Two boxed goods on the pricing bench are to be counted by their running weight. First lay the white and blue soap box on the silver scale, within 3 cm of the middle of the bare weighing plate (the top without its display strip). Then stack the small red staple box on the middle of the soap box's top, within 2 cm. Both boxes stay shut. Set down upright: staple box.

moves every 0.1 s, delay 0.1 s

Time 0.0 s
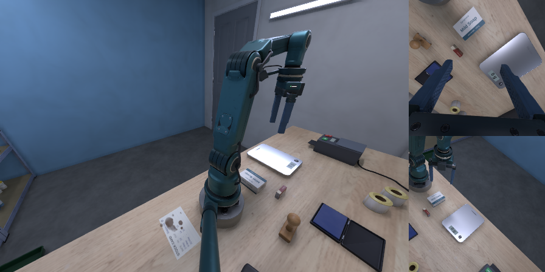C528 R561547357500600500515500599080

hold
R498506498501503502500
R496515494503507506500
R493529489505513511500
R491542484508520515500
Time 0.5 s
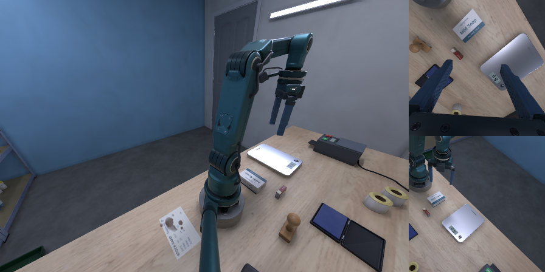C528 R560550356497600502519499598080

R488551481510525518500
R486557480512528520500
R485559481512530521500
R484560484512530522500
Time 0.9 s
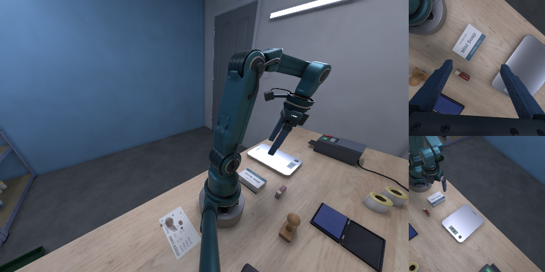C528 R557566350479596517545494589080

R483559489512530521500
R483557494511528519500
R485549498509524516500
R488539502507518512500
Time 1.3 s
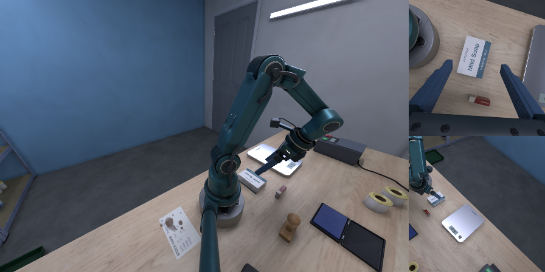C528 R551584347467586538572497569080

R492526503504512508500
R496515503
hold
hold
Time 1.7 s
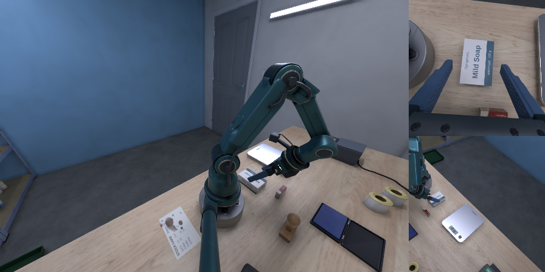C528 R549593348465581547581500559080

hold
R499501500
R498509503
R496518507
R494525510
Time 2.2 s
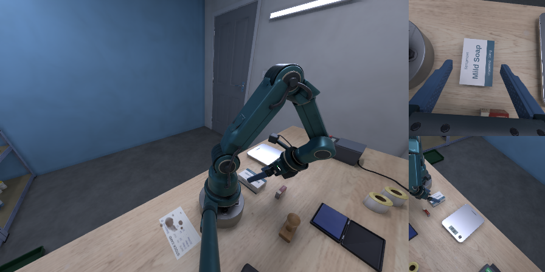C528 R549594348465581547581500559080

R493527510
R494523508
R496517506500500500494
R498511504
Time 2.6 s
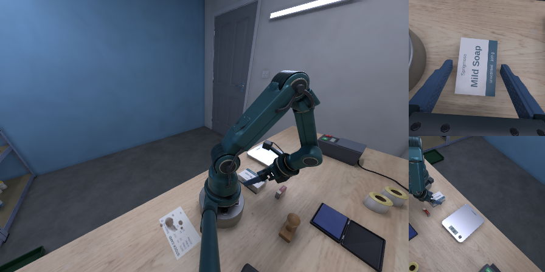C528 R547602351465581547581501559078

R499507503
hold
hold
hold
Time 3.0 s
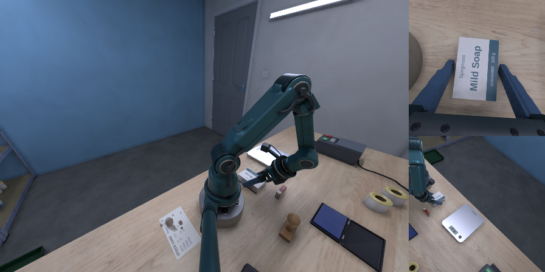C528 R546605352465581547581501559074

R500500500500500499482
hold
hold
hold
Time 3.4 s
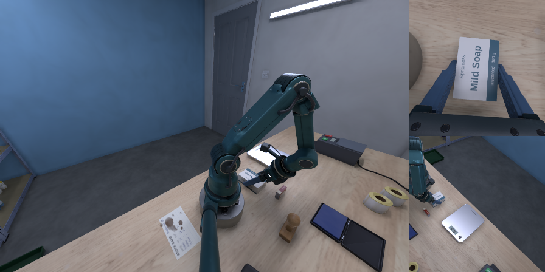C528 R546605352465581547581500559061

R500499500500500500492
R500493500
R501486501
R504478505
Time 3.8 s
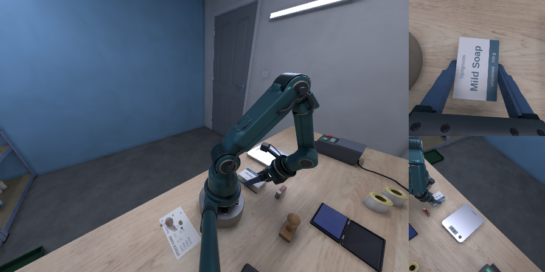C528 R546604352465581547581500559061

R507475508
R509477511
R509482511
R507489508
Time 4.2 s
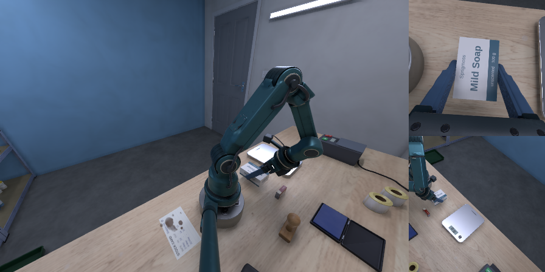C528 R548597355466581547581500559061

R504495505
hold
hold
hold
R505496506501504500500
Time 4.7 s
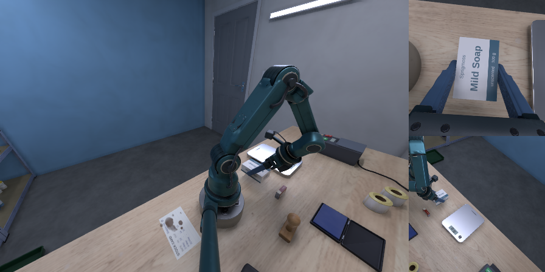C528 R550595356465581547581500559061

R510492512501507500500
R518487521500513500500
R524485528500517500500
R528485534500521500500
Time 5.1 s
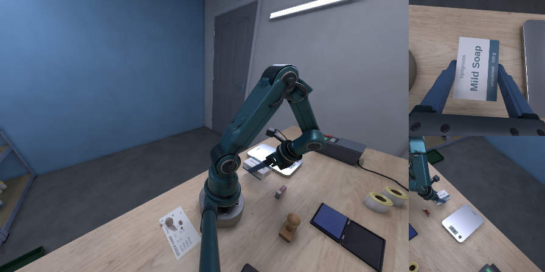C528 R552593359468581549584500554061

R531487536501523500500
R532489537501525500500
R532491537501525500500
R532494536501525500500
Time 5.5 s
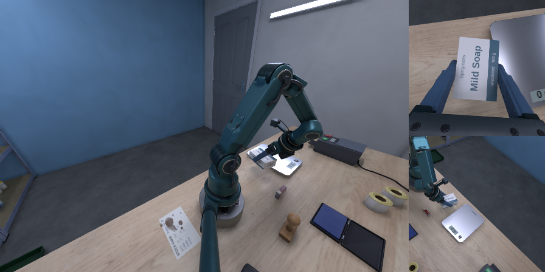C528 R562589370481581555594500533061

R531497535500525500500
R531499534500525499500
R530501533500525499500
R529503531501525499500
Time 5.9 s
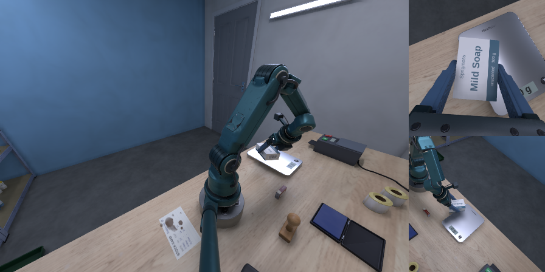C528 R572587381496581558600501506061

R527506529501525499500
R526511526501525500500
R523515523501525500500
R519518517501523500500
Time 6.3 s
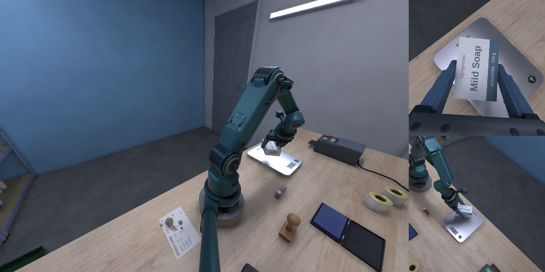C528 R581589390512581557598500479061

R514518512500519499500
R509519507500514499500
R505520504
R502518501500504500500
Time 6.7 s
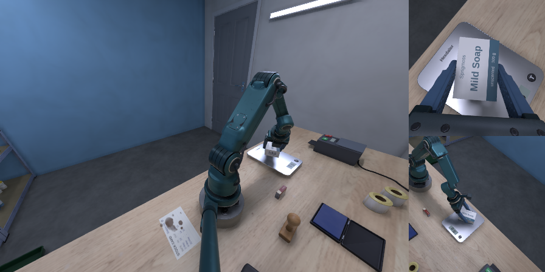C528 R586595395525581554591500458061

R501515500
hold
hold
hold
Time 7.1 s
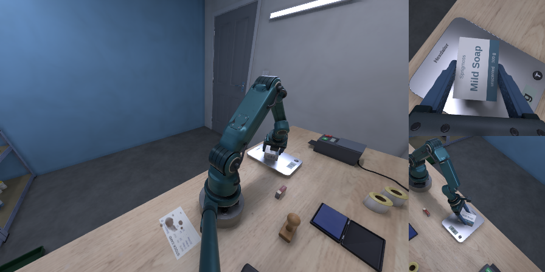C528 R587600395527581553589500455061

hold
hold
R500501500500500500519
hold
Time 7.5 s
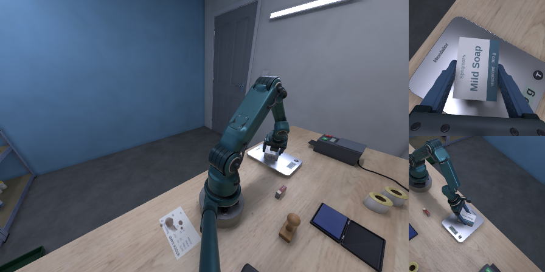C528 R587600395527581553589500454061

hold
hold
R499495499
R497486496
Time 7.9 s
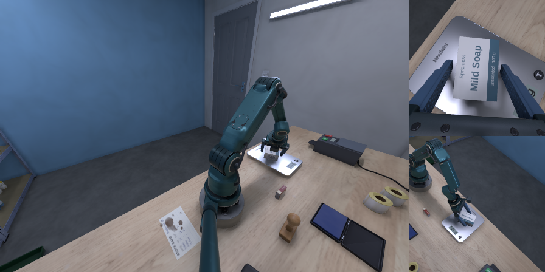C528 R587600395527581553589500454080

R495475491501502500500
R494466486503507499500
R494465481505515499500
R494472477508525499500
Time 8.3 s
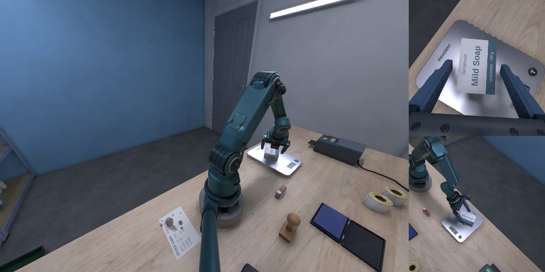C528 R585594393528580553588501453080

R493482473509532500500
R492491468508536500500
R492496465507537501500
R491500463505537502500
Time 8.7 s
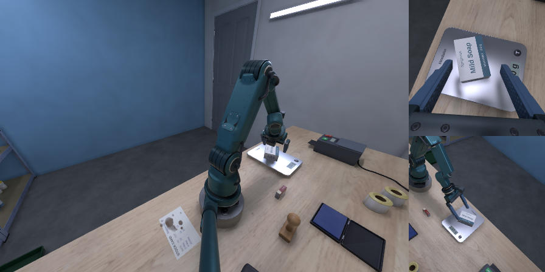C528 R583587385544575549570505429080

R490502463503537503500
R489504461501538504500
R488504460500538505500
R486505459500539505500
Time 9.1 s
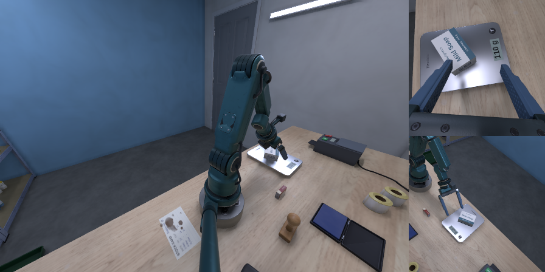C528 R580586374559574531536510407080

R485505459499539506500
R485505460499539506500
R485505461498539506500
R484505463497539505500
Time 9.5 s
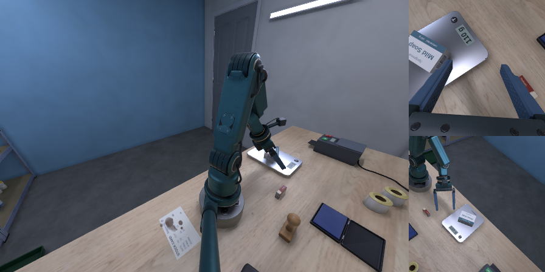C528 R576588361563578505493511401080

R484506464496539505500
R485507466496539504500
R487509468496538504500
R489511472495536503500
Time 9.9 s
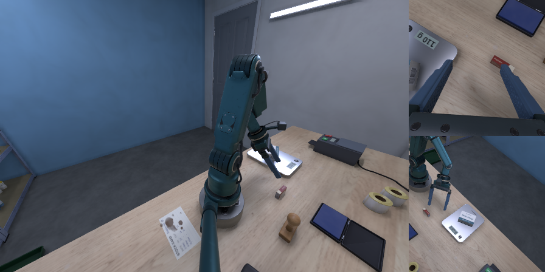C528 R571589350554581477452507412080

R492512477495531502500
R495512483496524501500
R497509488497517501500
R499506493
